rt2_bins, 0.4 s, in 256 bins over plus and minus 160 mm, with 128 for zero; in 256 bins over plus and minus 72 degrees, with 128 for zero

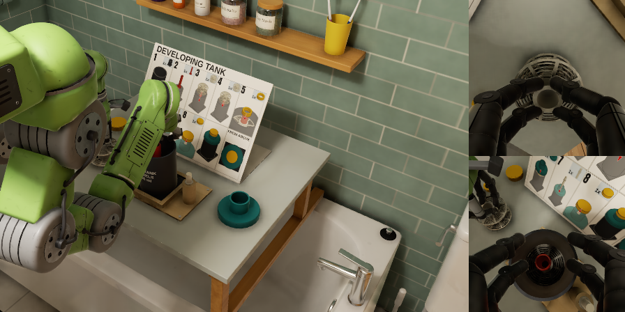R 505 -27 189, 44 42 -79, 70 -72 1, 48, tips 18 -32 147, 18 31 146, -18 31 147, -18 -31 147. L 500 183 66, 0 0 -100, -77 -64 0, 5, tips 20 10 143, 18 -11 144, -18 -13 144, -18 15 144. Base. Camera -314 -737 973, 68 39 -62, 53 -85 5

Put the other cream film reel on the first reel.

0 139 88 130 114 141 175 105 128 121 128 128 135 128 128 135 128 128 121 128 131 101 186 128 128 121 255 128 128 128 128 128 128 128 128 128 128 128 128 128 128 128
